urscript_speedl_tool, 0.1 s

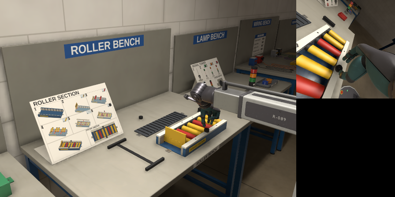R 313 598 1231, 0 100 1, 73 0 68, 35, tips 14 22 122, 24 72 123, 6 73 123, -8 31 78, -18 32 70. Base. Camera 704, 0 35 94, 100 -1 0

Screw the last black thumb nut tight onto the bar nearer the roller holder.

speedl(in_tool([-0.018, 0.002, -0.012, 0.00, 0.03, 0.00]), a=5)
rq_move(158)
set_thumb([0.000, 0.000, 0.000])
set_index([0.000, 0.000, 0.000])
set_middle([0.000, 0.000, 0.000])
set_ring([0.000, 0.000, 0.000])
set_little([0.000, 0.000, 0.000])
set_base([0.044, 0.002, 0.00])
